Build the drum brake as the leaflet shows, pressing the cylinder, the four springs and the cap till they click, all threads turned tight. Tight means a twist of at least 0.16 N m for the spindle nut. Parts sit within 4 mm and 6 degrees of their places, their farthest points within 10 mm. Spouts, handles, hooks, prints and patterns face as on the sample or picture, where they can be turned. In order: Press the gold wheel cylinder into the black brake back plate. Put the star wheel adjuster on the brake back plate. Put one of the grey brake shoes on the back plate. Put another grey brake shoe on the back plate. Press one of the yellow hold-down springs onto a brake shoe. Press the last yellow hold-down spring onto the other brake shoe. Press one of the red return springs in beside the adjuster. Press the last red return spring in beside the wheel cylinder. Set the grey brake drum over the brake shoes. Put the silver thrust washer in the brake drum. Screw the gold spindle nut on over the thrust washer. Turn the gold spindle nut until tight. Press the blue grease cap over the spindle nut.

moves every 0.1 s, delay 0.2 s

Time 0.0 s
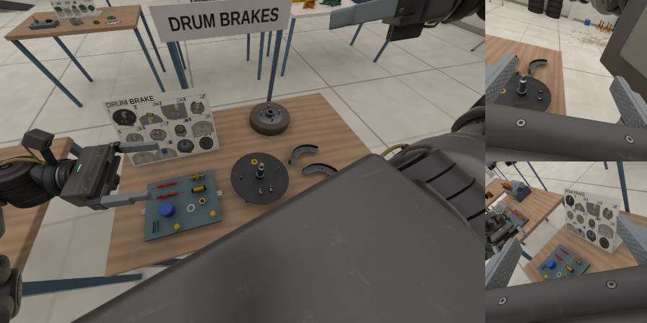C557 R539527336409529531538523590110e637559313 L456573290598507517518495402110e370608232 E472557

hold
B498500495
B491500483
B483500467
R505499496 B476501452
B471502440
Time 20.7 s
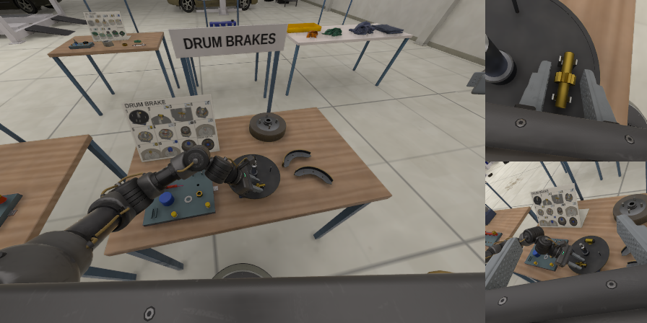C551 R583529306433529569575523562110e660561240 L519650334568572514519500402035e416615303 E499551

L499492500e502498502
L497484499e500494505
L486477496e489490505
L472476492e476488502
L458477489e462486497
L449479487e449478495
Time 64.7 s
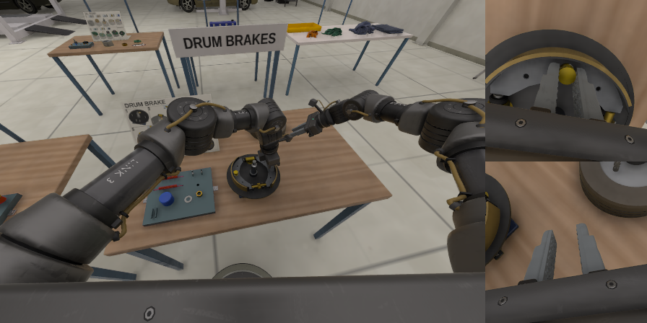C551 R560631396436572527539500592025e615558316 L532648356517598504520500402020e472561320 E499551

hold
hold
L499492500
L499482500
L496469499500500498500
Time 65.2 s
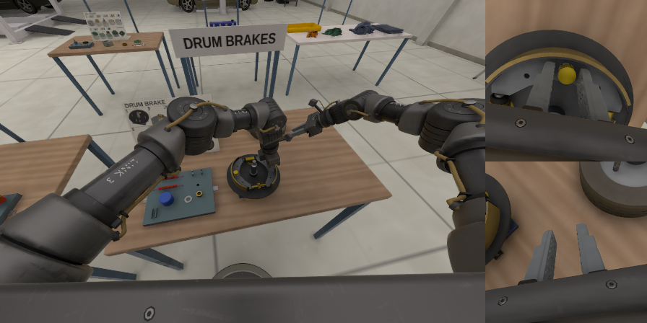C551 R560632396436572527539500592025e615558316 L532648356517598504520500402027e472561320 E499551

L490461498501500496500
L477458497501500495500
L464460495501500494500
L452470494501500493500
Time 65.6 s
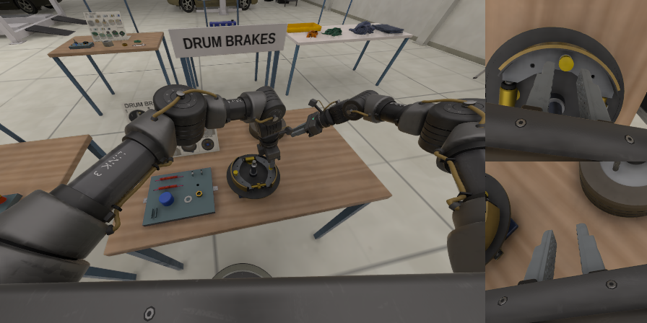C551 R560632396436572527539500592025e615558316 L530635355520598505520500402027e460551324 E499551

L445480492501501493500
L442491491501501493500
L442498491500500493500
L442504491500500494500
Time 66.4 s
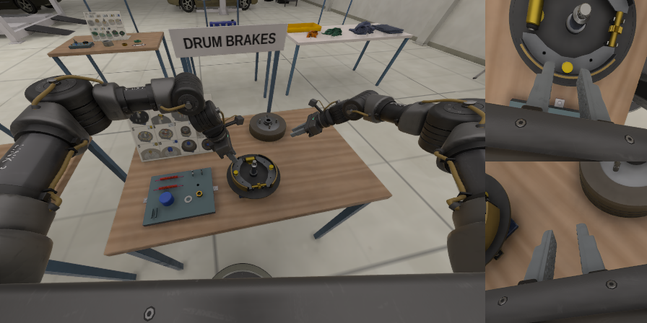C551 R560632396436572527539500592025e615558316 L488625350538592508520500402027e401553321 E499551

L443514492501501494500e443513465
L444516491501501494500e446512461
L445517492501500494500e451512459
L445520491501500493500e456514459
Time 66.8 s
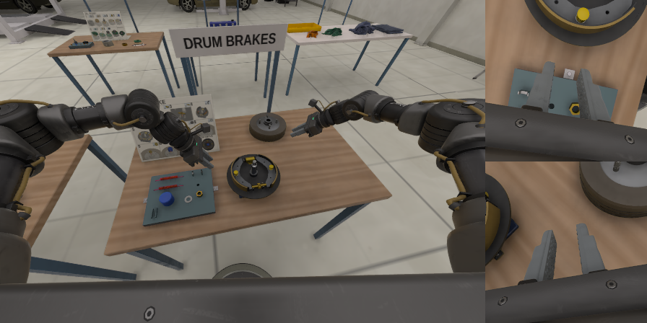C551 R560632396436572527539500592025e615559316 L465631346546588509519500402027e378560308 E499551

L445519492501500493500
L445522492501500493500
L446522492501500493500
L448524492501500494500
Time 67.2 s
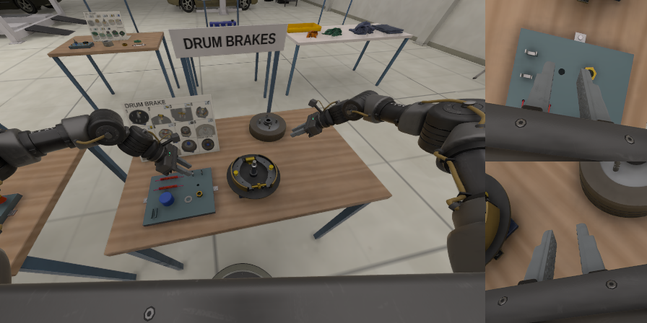C551 R560632396436572527539500592025e615558316 L445637343553584511519500402027e364563295 E499551

L452524493501500494500
L463522495501500495500
L475517497501500497500
L489510498
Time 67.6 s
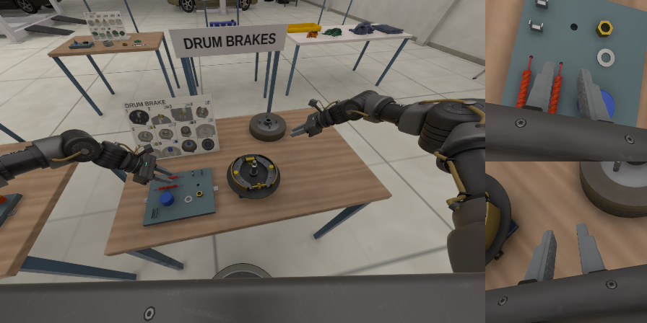C551 R560632396436572527539500592025e615558316 L422647340562578512519500402027e354568279 E499551

L497504499
L500500500500500500500
hold
L500500500
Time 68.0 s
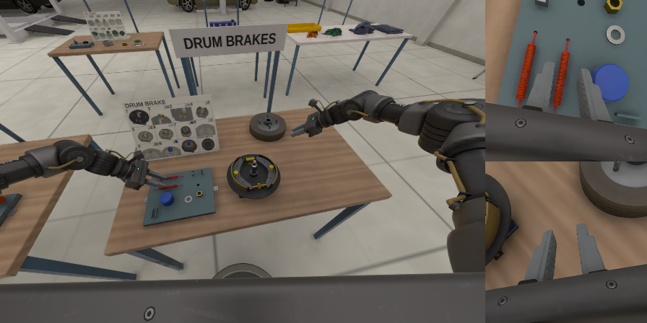C551 R560632396436572527539500592025e615558316 L418651340563577512519500402027e353569278 E499551

L502503500
L504508501
L505515501
L504521501500499500500
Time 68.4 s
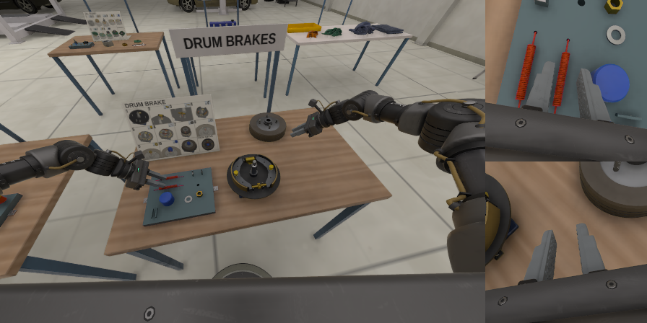C551 R560632396436572527539500592025e615558316 L418652340563577512519500402027e354570278 E499551

L503522501
L501518500
L500511500
hold
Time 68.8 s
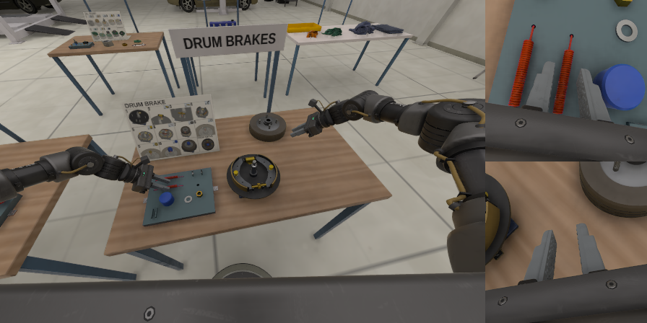C551 R560632396436572527539500592025e615558316 L420660340563577513520500402027e356574280 E499551

hold
hold
L500500500500500500473
hold
hold
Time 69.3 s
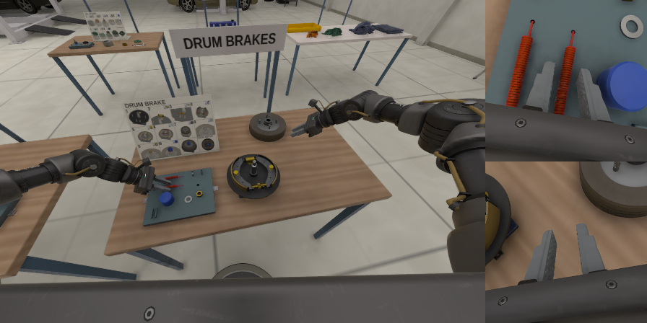C551 R560632396436572527539500592025e615558316 L419661340563577513520500402027e356575280 E499551

hold
hold
hold
hold
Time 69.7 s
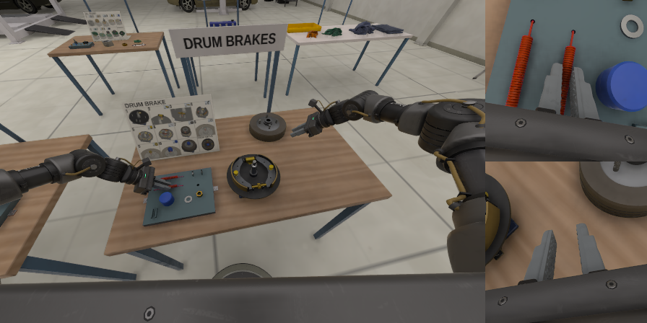C551 R560632396436572527539500592025e615558316 L420661340563577513520500402011e356575280 E499551

hold
L500492500
L502483500
L512475500
L526472499e500488504
L539472501e505490512
L548475501
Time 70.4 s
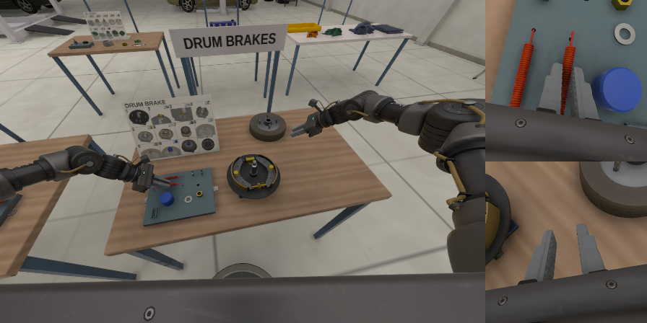C551 R560632396436572527539500592025e616558316 L423654340563577513520500402011e355571280 E499551

L553479501
L555481501
L555484501
L555485501
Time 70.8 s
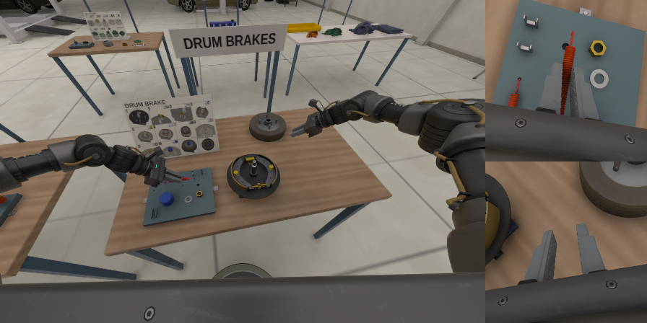C551 R560632396436572527539500592025e615558316 L442645340563577513520500402011e360570288 E499551

L555486501
L556487501e532501532
L557488501e536500533
L557490500e538499532
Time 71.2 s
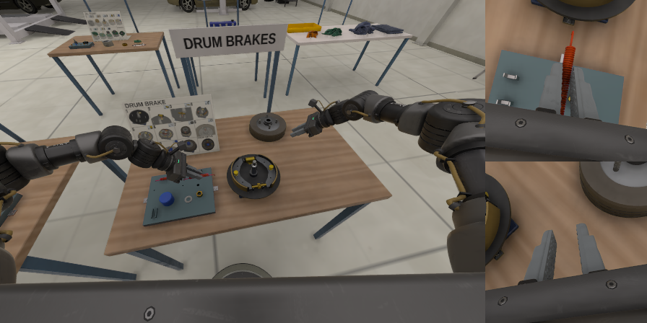C551 R560632396436572527539500592025e615558316 L464639341563577513520500402011e371571301 E499551

L557492500
L557492501
L557495501
L557497501
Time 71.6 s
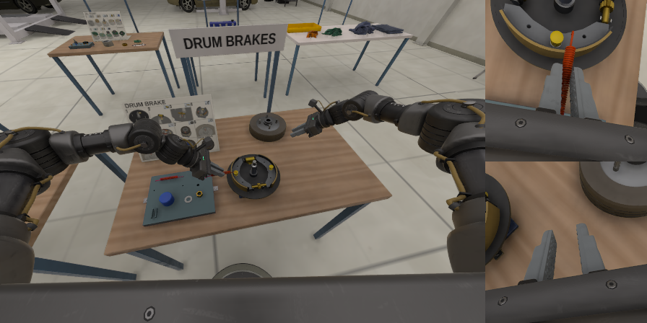C551 R560632396436572527539500592025e615558316 L484636341563577513520500402011e383571310 E499551

L555501501
L551505500
L537510500
L521513500
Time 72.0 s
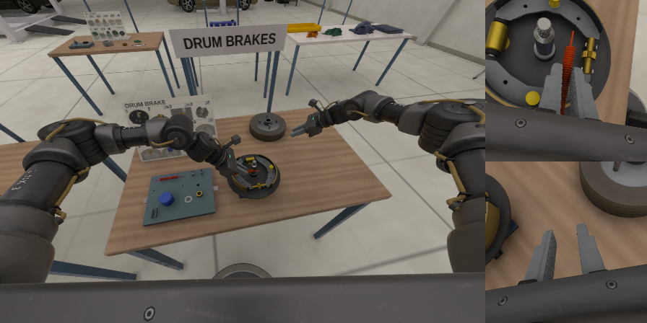C551 R560632396436572527539500592025e615558316 L509635342563577512520500402011e408573321 E499551

L508509500500501499500
hold
hold
L500500500
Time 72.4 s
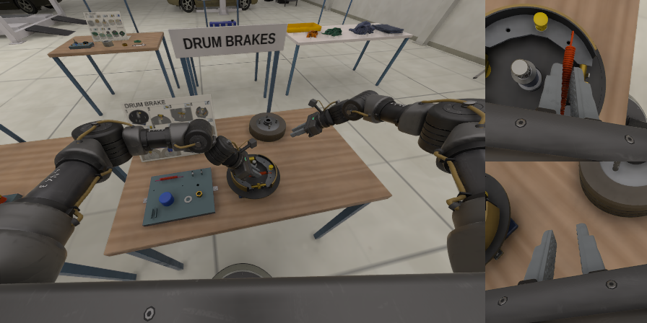C551 R560632396436572527539500592025e615558316 L518639342563576512519500402011e413576322 E499551

hold
L500503499
L499507499
L499511499500500501500
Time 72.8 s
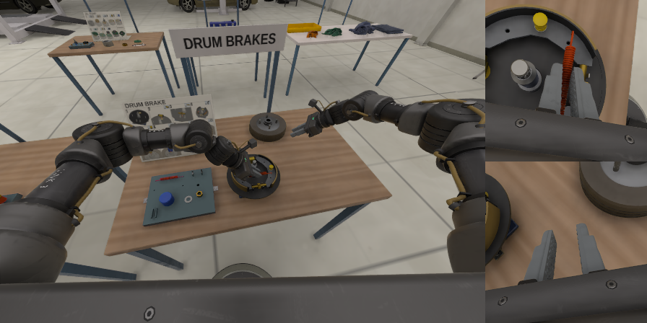C551 R560632396436572527539500592025e615558316 L518639342564576512519499402011e413577322 E499551

L500512500
L501512500
L500512500
L500511500
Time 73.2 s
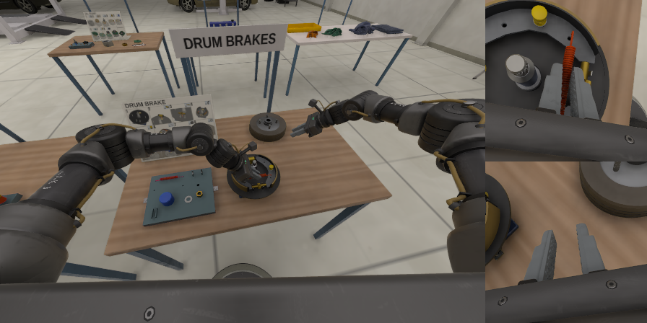C551 R560632396436572527539500592025e615558316 L518643341563577512519500402011e414579322 E499551

L499509500
L500506499
L501502500
hold
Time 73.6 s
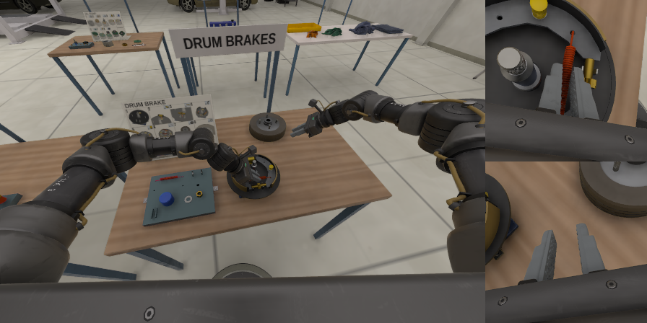C551 R560632396436572527539500592025e615558316 L518647342563577512519500402011e414582321 E499551

L501502500
hold
L501503500
L501507500
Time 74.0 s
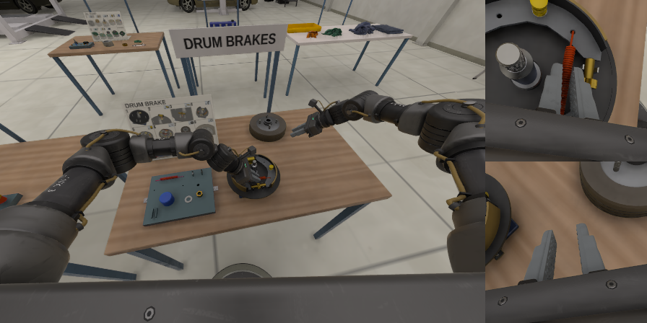C551 R560632396436572527539500592025e615559316 L518647342563577512519500402011e414582321 E499551

L501512500
L501516500
L501520500
L501521500500499501500
L501520500
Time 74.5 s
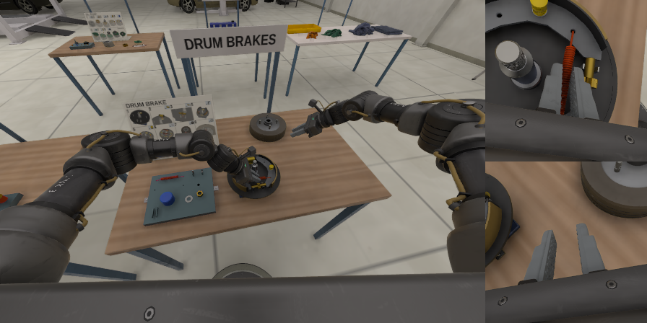C551 R560631397436572528539500592025e616559317 L518648343564576512519500402011e415583322 E499551

L501515500
L501510500
L501504500
L501500500
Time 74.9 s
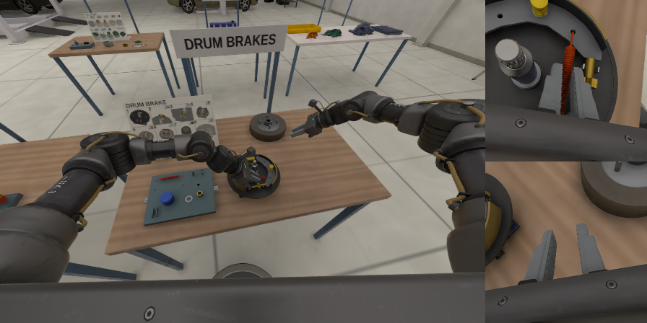C551 R560632396436572528539500592025e616559317 L518648342564575513519501402011e414583321 E499551

L501499500499500502500
hold
L502498500
hold
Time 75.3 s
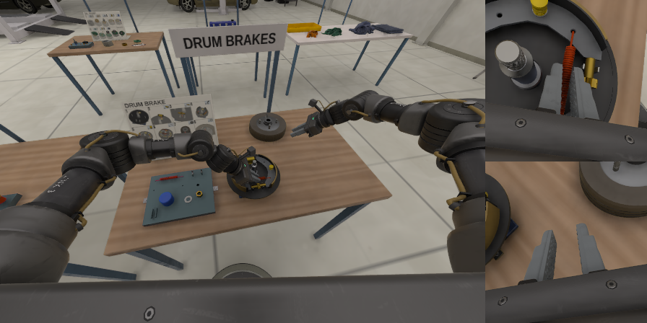C551 R560632396436572527539500592025e615558316 L517647341563576513519500402011e413582320 E499551

hold
L501498500500500501510
L501498500500500501506
hold
hold
